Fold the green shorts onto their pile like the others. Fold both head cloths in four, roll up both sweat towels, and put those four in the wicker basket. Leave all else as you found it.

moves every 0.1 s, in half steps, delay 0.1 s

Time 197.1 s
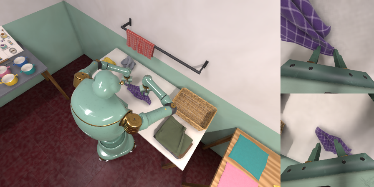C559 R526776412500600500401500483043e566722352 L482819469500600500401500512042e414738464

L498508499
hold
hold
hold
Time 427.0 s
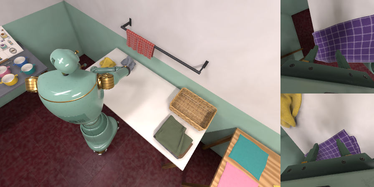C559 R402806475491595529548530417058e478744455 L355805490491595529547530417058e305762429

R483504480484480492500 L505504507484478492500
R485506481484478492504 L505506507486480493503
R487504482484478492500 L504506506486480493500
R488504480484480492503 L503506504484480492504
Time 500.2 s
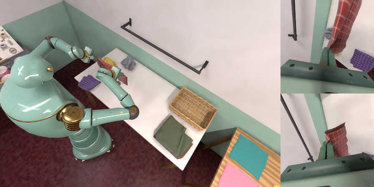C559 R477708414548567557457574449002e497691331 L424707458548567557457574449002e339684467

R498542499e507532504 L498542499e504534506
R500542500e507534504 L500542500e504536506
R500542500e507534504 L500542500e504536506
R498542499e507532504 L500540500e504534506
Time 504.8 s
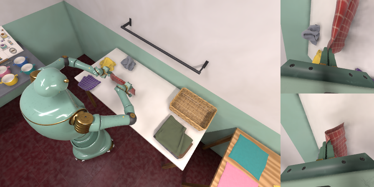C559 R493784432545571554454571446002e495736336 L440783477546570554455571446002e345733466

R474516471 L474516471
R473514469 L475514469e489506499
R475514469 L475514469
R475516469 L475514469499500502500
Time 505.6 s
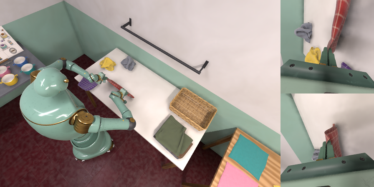C559 R482792420545571554454570445002e493742328 L429791465545571554454570445002e339738464

R480524474 L478522473
R478526473 L478524473497500501500
R478524473499500502500 L478524473
R480524474 L478524473
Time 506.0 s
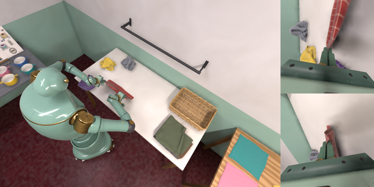C559 R478797414545572553454570445002e492744325 L425796459544572553454569444002e337741463

R479526476e496510491 L479524476
R479526476 L480526477499500502500
R480526477497500501500 L479528476e495510493
R480528477 L480526474
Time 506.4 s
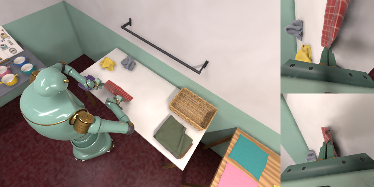C559 R473803408544573553453569444002e490748322 L419802453544573553453569444002e334745460

R479528476 L480526474499500502500
R479528476499500502500 L480528477
R480526477 L480528477497500501500
R480528477497500501500 L480528477
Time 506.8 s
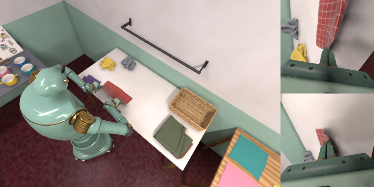C559 R469809403543574552453568444002e488751320 L415809448543574552453568443002e332749458

R480526477 L480526477
R482524478 L480524477499500502500
R483520480 L481518479
R486516484 L486514484
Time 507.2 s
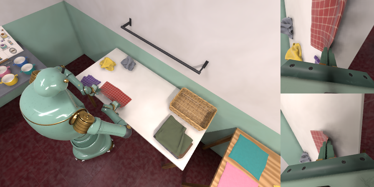C559 R465815399543574551453567443002e486754317 L411814443543574551452567443002e331752455

R490510488 L490510488
R495506493 L495506493
R497502496 L497502496
hold
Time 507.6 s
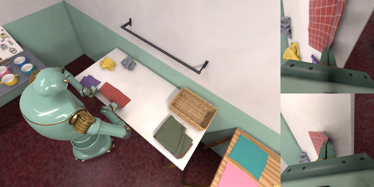C559 R463817397543574551453567443002e485755316 L410816441543574551452567443002e330753454

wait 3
R501500498 L499500502
hold
R502498496500500500510 L497498501500500500510
R502498496500500500506 L497498501500500500506
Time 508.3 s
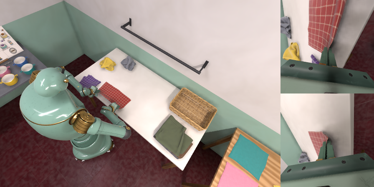C559 R463816396543574551453567443012e485754316 L409816442543574551452567443010e330753454

R501498498500500500504 L497498501500500500506
hold
R500498500499500502508 L500498500500500500518
R498496499 L499496497
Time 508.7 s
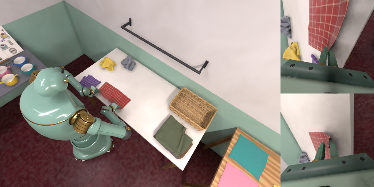C559 R464816396543574551452567443024e485754316 L409816442543575551452567443006e329753455

R497494496497500501503 L498494495497500501521
R495494493496500504500 L495494493494500504500e503492508
R491492491495500506500e507492504 L491492491493500505500
R490490488493500505500 L490488488495500506500
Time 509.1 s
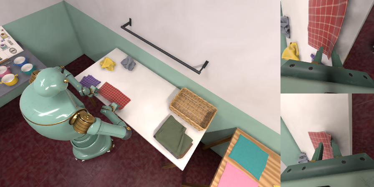C559 R462815395541577549450564441027e486753316 L408814440541577548451563440027e329752456

R489488486490500506500 L488486487492500507500
R488484485489500508500 L488486485489500508500
R488482487488500510506 L488482487488500510506
R490478488488500510500 L490476488488500510500
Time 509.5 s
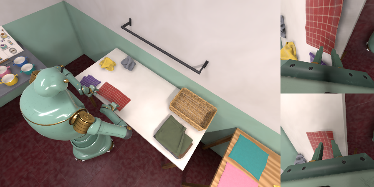C559 R460812392536583543447556436031e488752316 L405811437536583542447556436029e328750457

R493472492488500510511 L493474492488500510514
R494468495488500510500 L496468494488500510500
R497464496488500510506 L497464496490500511505
R499464497492502507500 L498466499491500509500
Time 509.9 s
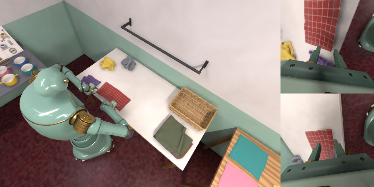C559 R459805391529589535443546432048e490748317 L404804436530589535443546432048e329747459

R499470497493502505500 L499470497492500507500
R498478499494500504500 L499478497496500504500
R498486499496500503500 L500486500496500503500
L500492500
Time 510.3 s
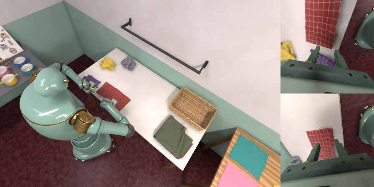C559 R458800390526591531441541430048e491746318 L404799436526591531441541430048e330744461

L498498499500500500503
hold
L500500500
hold
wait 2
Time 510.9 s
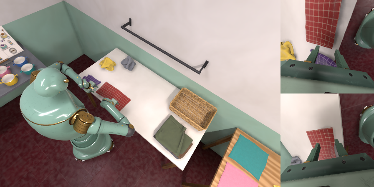C559 R459800390526591531441541430048e491746318 L404799436526591531441541430051e330744461

B500498502
B499494509
B498488519
B498481530
B498474539
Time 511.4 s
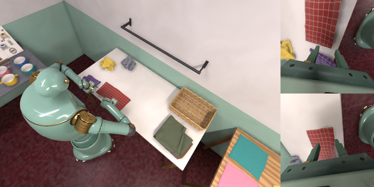C559 R459799391525591532444541428048e496746321 L403799434525591532444541428051e328744455

B498468547
B497463556
B497458563
B497455568
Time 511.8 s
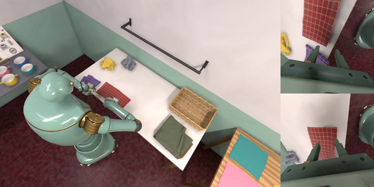C559 R462800394520591536456541420048e511746332 L400799428520591535456541420051e322744435

B497452573
B497449576
B497448578
B497448578
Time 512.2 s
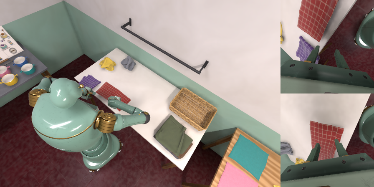C559 R465799399511591539475541412048e527746350 L397799418511591539475541412051e319744407

B497449577
B497450575
B497452571
B497456566
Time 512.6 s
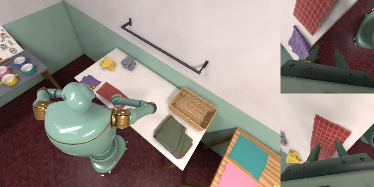C559 R467799405501591541497541409048e538746371 L396799407502591541497541409051e323744379

B497460560
B498465552
B498471544
B498477536
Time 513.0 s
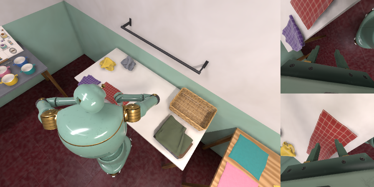C559 R468799410494591541513541410048e543746388 L397799400495591540513541410051e330744360

B498483526
B499489515
hold
hold
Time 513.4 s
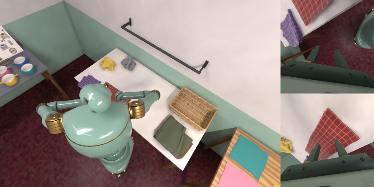C559 R467799412491591540519541411048e544746393 L398799397492591540519541411051e333744355

hold
hold
hold
hold
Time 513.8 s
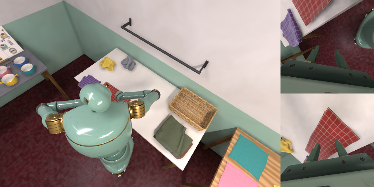C559 R467799412491591540519541411048e544746393 L398799397492591540519541411051e333744355

hold
R499500502498498499503 L504500502498498499500
R500500509496496500506 L508500506496496498504
R500500518494490499500 L514500512496492496500
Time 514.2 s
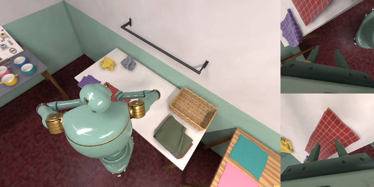C559 R467800412491592539520540410054e544745394 L398799397492592539520540410051e333744356

R499500524492486498506 L523500516495488493508
R496500529487482498500 L530500520491482491500
R495502536484478496505 L537502525488480489505
R495502540481476497500 L540502527488478489500
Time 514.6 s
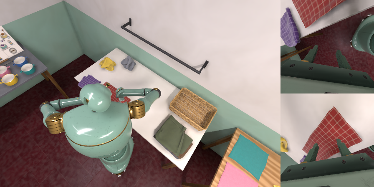C559 R467800418489595530531532411065e545741397 L404799401493594532532533411065e340746361

R494502539483474498506 L540502527488478489506
R491502536483474498500 L539504524487478487500
R490502533483476498506 L540504523487478487506
R488502532484476496500 L540504523488478487500
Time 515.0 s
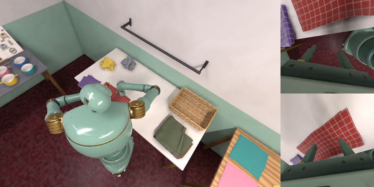C559 R465801427487598514549519415077e541738401 L413800407498598521549520415077e348747368

R486502531484476496504 L540506523488478489504
R486502531485478499500 L540506523490480488500
R485506530487480500503 L540506523494482490503
R483510529489482499500 L539512520497484492500
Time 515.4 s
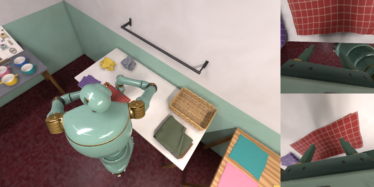C559 R462802434487599499563508423084e534737405 L422802412503599513564508423084e356748372

R481514529492484498503 L542516519500486491503
R479518528494486499500 L540518518502486492500
R480520526494488499500 L538520517502486492500
R482518522496490500500 L533518514502490492500
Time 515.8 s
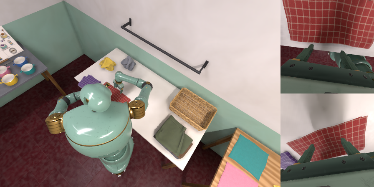C559 R458806440488599490573502431087e523739408 L431805417508599512572503431087e364751374

R485516517497492501500 L526514511501492494503
R490512511497494501500 L518510505502494496500
R495506506500496500503 L511506501501496498500
hold
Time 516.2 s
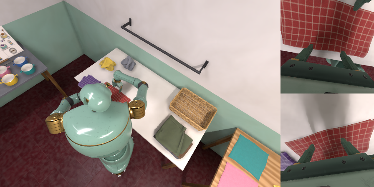C559 R455809444489598486577500436087e518740409 L436809419511599513576500435090e368752374

L500500500
hold
hold
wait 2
R500506500 L500504500
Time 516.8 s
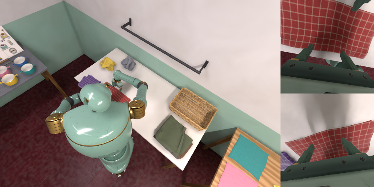C559 R455809444489599487577500436090e518740409 L436809419511599513577500436090e368752374

R500514500 L502512501
R500520500 L504522502
R500526500 L503526504
R500530500 L503528504
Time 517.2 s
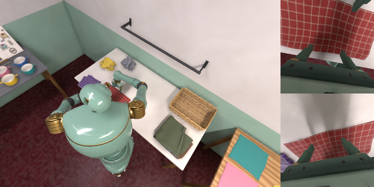C559 R455813444489599487577500436090e516742408 L437813420511599513577500436090e370754373

R501528498500500500500 L502528501
R500522500 L502522501
R500516500 L501514503
L500508500
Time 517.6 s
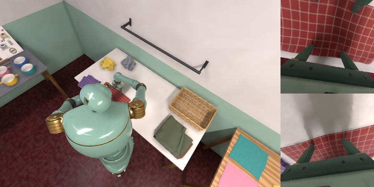C559 R455819444489598487577500436090e514744407 L437818420511599513577500436090e372756372

hold
hold
L500500500
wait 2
R501500498
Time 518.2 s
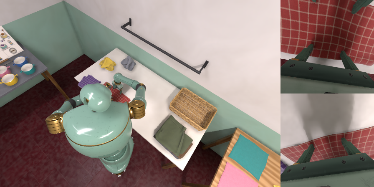C559 R455819444489599487577500436090e514745407 L437819420511599513577500436090e372756372

hold
R500502500 L501502498
R500504500 L501504498
hold
hold
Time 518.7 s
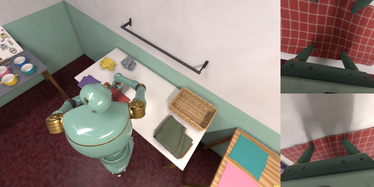C559 R455820444489599487577500436090e514745407 L437819420511598513577500436090e372756372

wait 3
R500502500
R500504500
hold
hold
R500504500500500500490 L500504500500500500490
hold
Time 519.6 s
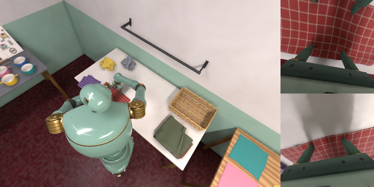C559 R455820444489599487577500436090e513745407 L437819420511598513577500436090e372756372

hold
hold
R501504498501500503490 L498504499500500500490
R501504498501500503490 L498504499500500500490
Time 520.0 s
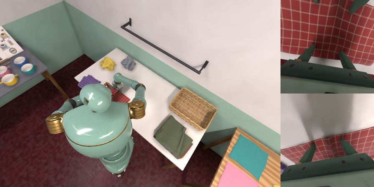C559 R455820444489599487577500436070e514745407 L437819420511598513577500436071e372756372

R500504500500500500500
hold
R500504500500500500492 L500504500500500500492
hold
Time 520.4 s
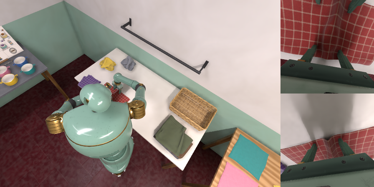C559 R455820444489599487577500436070e513745407 L437819420511598513577500436070e372756372

hold
hold
R501504498502502501490 L500504500500500500490
hold
R502504501499500502500
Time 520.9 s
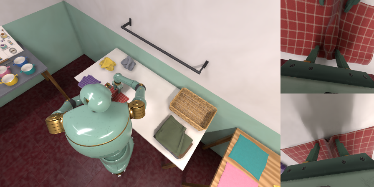C559 R455820444489599487576500435052e514745407 L437819421511598513577500436053e372756372

hold
R501504498500500500490 L498504499500500500490
R501506498500500500490 L500504500500500500490
hold
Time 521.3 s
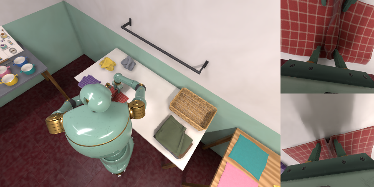C559 R455820444489598487577500436043e514745407 L437819421511598514577500436043e372756372

hold
R500504500500500500492 L500504500500500500492
hold
hold
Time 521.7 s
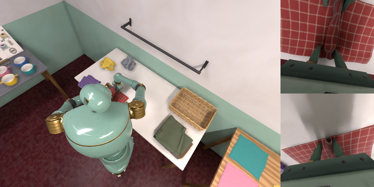C559 R455820444489598486577500436035e513745407 L437819421511598514577500436035e372756372

hold
R501504498500500500490 L498504499500500500490
R501506498500500500490 L498504499500500500490
hold
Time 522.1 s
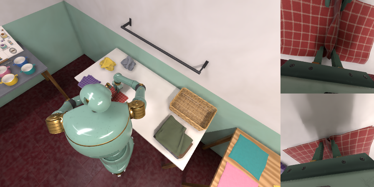C559 R455820444489599487577500436025e513745407 L437819420511598514577500436026e372756372

hold
R502506501500500500492 L500504500500500500492
hold
R501506498
hold
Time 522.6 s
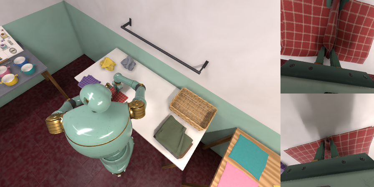C559 R455820444489599487577500436018e513745407 L437819421511598514577500436018e372756372

R503506499500502500491 L498506499498500499491
hold
R503506499500500500500
hold
R503506499500500500495 L498506499499500502495
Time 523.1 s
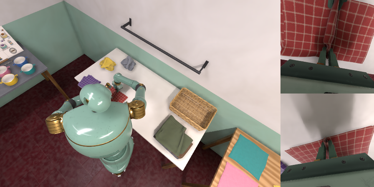C559 R454820444488599487577501436010e514745407 L437819421512598513577500436009e372756372

R503506499498500499495 L498506499499500502495
hold
L499506497500500500500
hold
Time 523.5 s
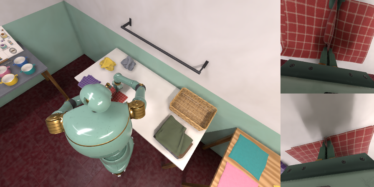C559 R454820444488598487577500436003e514745407 L437819421511598513577500436003e372756372

L498506499
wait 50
R503504499 L498502499
R503498499 L498498499
R501490498 L500490500
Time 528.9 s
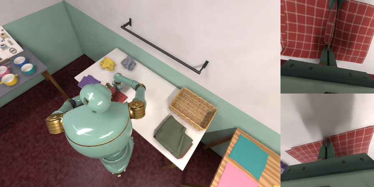C559 R454820444489598486577500436003e514745407 L437819421511598514576500436003e372756372

R501480498 L502480501
R501476498 L502476501
R501474498 L501474503
R499474497 L499474502
